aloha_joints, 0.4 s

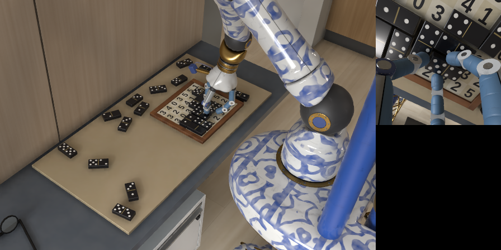R joints -8 44 -42 125 74 40 0, 425 -133 44, 15 14 -98, 0 -99 -14, 29, tips 0 -22 146, 19 10 146, -21 10 147. Torso joints 528. Base. Camera -147 835 995, 41 -61 -68, -80 -60 5
[-0.142, 0.771, -0.725, 2.181, 1.297, 0.705, -0.001, 0.20, 0.000, -0.022, 0.146, 0.019, 0.010, 0.146, -0.021, 0.010, 0.147, 0.528, 0.000, 0.000, 0.000]

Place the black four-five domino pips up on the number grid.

[-0.155, 0.751, -0.743, 2.184, 1.266, 0.713, 0.025, 0.29, 0.000, -0.028, 0.146, 0.026, 0.015, 0.146, -0.026, 0.014, 0.146, 0.528, 0.000, 0.000, 0.000]
